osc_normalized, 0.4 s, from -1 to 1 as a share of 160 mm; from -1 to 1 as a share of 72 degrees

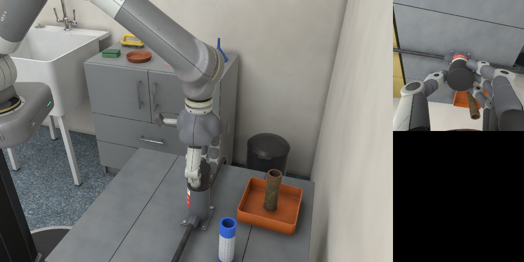R 637 -220 155, 0 0 -100, 21 98 0, 51, tips 0 -34 175, 30 25 176, 0 41 178, -30 25 176. Camera 632 -916 696, 0 85 -52, 100 0 0

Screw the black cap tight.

[-0.015, 0.012, -0.003, -0.001, -0.003, -0.659, 0.52, 0.000, 0.000, 0.000, 0.000, 0.000, 0.000, 0.000, 0.000, 0.000, 0.000, 0.000, 0.000]
